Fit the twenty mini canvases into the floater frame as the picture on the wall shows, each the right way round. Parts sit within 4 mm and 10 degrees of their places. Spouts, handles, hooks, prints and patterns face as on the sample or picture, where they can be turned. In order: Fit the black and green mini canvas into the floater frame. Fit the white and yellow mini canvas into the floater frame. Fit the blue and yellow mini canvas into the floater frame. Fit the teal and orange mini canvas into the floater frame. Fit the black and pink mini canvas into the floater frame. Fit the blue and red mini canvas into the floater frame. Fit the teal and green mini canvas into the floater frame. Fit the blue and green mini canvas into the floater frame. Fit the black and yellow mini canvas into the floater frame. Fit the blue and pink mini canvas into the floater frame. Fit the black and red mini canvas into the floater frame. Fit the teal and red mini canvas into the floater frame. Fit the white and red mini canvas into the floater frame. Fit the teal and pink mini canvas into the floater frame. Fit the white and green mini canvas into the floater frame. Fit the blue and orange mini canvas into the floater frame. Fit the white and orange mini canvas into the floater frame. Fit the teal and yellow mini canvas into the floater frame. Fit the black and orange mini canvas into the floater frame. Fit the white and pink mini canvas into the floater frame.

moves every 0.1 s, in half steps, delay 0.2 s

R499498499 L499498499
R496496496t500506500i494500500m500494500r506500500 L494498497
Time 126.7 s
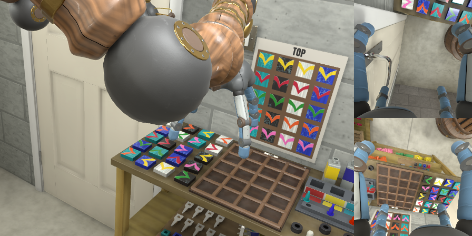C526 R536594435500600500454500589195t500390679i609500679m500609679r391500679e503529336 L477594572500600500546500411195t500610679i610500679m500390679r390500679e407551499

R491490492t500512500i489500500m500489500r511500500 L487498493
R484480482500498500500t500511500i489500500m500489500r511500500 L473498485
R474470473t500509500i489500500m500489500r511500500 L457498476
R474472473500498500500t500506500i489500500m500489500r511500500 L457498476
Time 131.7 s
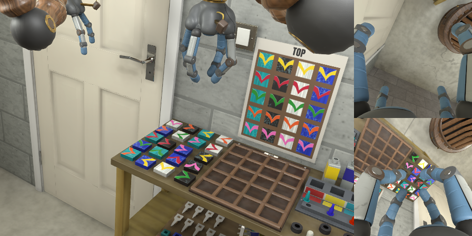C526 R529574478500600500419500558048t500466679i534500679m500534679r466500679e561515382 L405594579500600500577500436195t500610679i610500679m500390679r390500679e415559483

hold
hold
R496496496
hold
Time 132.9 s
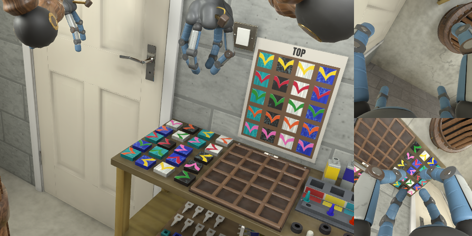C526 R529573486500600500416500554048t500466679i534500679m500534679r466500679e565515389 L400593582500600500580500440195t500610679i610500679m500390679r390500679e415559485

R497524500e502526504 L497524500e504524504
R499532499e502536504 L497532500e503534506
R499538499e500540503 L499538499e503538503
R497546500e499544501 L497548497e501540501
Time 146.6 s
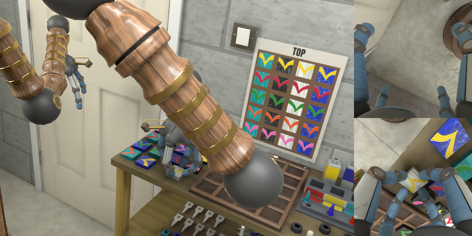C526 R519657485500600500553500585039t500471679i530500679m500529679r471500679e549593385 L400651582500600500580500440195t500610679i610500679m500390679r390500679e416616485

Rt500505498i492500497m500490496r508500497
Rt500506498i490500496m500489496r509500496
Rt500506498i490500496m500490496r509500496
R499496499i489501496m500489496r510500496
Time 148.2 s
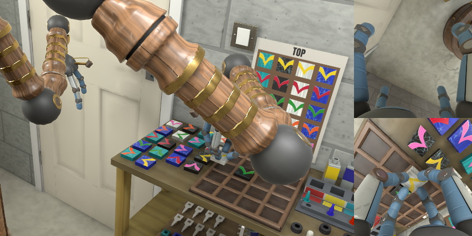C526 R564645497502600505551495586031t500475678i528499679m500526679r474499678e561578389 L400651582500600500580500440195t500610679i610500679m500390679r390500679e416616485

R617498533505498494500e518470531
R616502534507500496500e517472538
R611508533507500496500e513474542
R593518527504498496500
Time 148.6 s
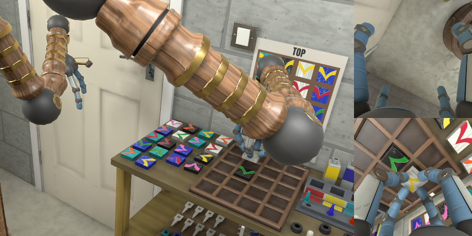C526 R587646504504600508551492586031t500475678i528499679m500526679r474499678e565571395 L400651582500600500580500440195t500610679i610500679m500390679r390500679e416616485

R570526519504498496500
R540524510
R519518504
hold
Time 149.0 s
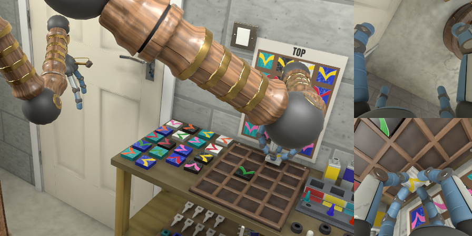C526 R603651508505599510549489586031t500475678i528499679m500526679r474499678e566569403 L400651582500600500580500440195t500610679i610500679m500390679r390500679e415616485

R497502500t500507496i486501493m500486493r513501493
hold
hold
Rt500507497
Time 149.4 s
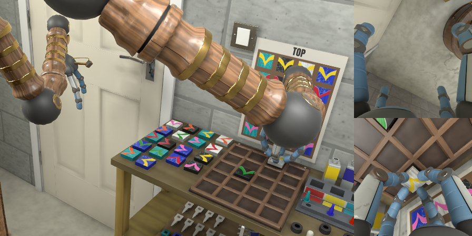C526 R604652508506599510549488586032t500475677i528499679m500526679r474499678e565570403 L400651582500600500580500440195t500610679i610500679m500390679r390500679e415616485

hold
R497500500
R497504500
R496506502
R496506502
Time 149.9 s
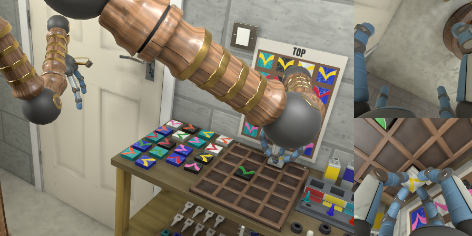C526 R604652509506599510549488586032t500475678i528499679m500526679r474499678e565570403 L400651582500600500580500440195t500610679i610500679m500390679r390500679e415616485

R497504500
hold
hold
hold
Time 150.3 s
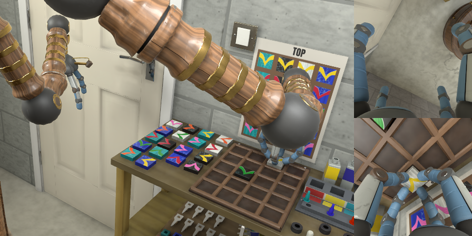C526 R604654509506599510549488586032t500475678i528499679m500526679r474499678e565570404 L400651582500600500580500440195t500610679i610500679m500390679r390500679e415616485

R496500499t500506497i488501494m500488494r512501495
Rt500500499i495501497m500496497r504501498
Rt500494501i503501500m500505500r496501500
R497492500t500492501i506501500m500508500r493501500
R490484499i507501501m500509501r492501501
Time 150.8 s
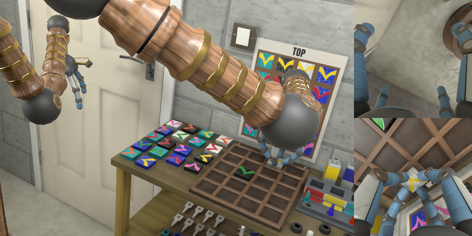C526 R604654509506599510549488586032t500474677i528499678m500526678r473499678e565571404 L400651582500600500580500440195t500610679i610500679m500390679r390500679e415616485

R477476495i504501501m500505501r495500501
R454470493e505496486
R430468490497500500500
R405476488496500502500
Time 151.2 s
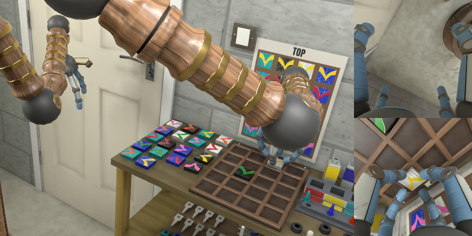C526 R600651508506599510549488586048t500467679i534500679m500534679r466500679e565570400 L400651582500600500580500440195t500610679i610500679m500390679r390500679e415616485

R388488485
R381496484496500504500e486526489
R379498483494500503500e486522495
R378500484494500503500e483524501
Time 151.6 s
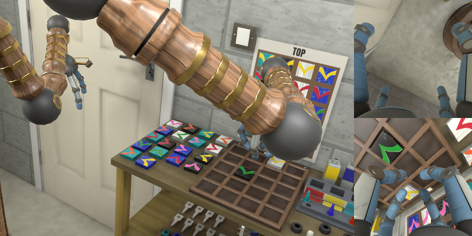C526 R576647505505600509550490586048t500467679i534500679m500534679r466500679e563575395 L400651582500600500580500440195t500610679i610500679m500390679r390500679e416616485

R376500486e482526505
R379500486496500504500
R379500483
R381498484494500503500
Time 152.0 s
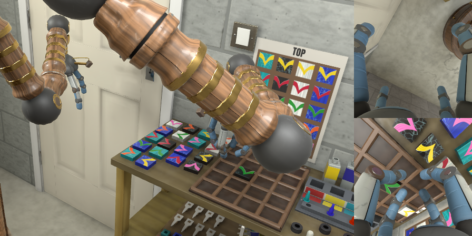C526 R553647502504600506550492586048t500467679i534500679m500534679r466500679e559581394 L400651582500600500580500440195t500610679i610500679m500390679r390500679e416616485

R379500486494498503500
R379500486e477526528
R379502483497500503500e475526529
R381510484494500503500e467532532
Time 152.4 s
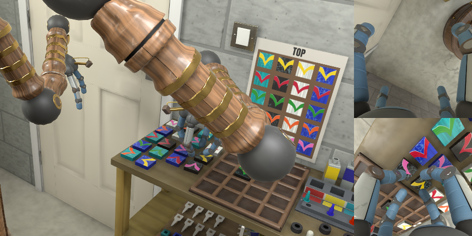C526 R524647499503600504550496587048t500467679i534500679m500534679r466500679e554587398 L400651582500600500580500440195t500610679i610500679m500390679r390500679e416616485

R385520485494500503500e463534534
R402528488
R428532490499500501500
R456528492
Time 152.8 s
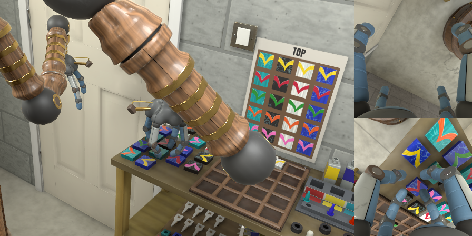C526 R502650496501600501550499587048t500467679i534500679m500534679r466500679e546595404 L400651582500600500580500440195t500610679i610500679m500390679r390500679e416616485

R479518494499500501500
R494508497
hold
hold
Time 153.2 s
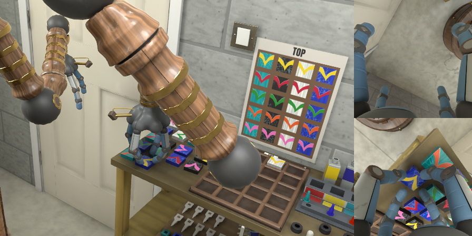C526 R494656495501600500550500587048t500467679i534500679m500534679r466500679e543597405 L400651582500600500580500440195t500610679i610500679m500390679r390500679e416616485

hold
R499506499t500504500i495500500m500495500r505500500
R500512500
R501510499t500504500i494500500m500495500r505500500
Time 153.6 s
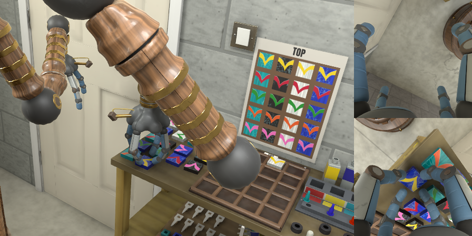C526 R494657495501600500550500587044t500469679i532500679m500532679r468500679e543597405 L400651582500600500580500440195t500610679i610500679m500390679r390500679e416616485

Rt500504500i494500500m500494500r505500500
Rt500502499i495500498m500495498r504500498
Rt500504498i492500496m500492496r507500496
Rt500505498i490500495m500491496r509500496
